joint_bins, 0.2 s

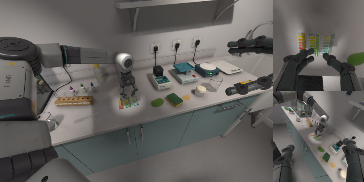R joints 72 41 -28 125 107 -74 61, 473 -32 1297, 8 89 -45, 93 10 36, 126, tips 0 -75 146, 12 74 147, -12 74 147. L joints -44 121 36 94 -71 71 -23, 531 374 977, 0 0 -100, 70 -71 0, 22, tips 0 20 145, 12 -19 147, -12 -19 147. Torso joints 258. Camera 134 47 1443, 63 43 -65, 52 -85 -6

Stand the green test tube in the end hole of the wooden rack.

128 128 128 128 128 128 128 255 128 128 128 128 128 128 128 128 128 121 127 131 123 126 126 125 45 128 128 128 128 128 128 128 128 128 128
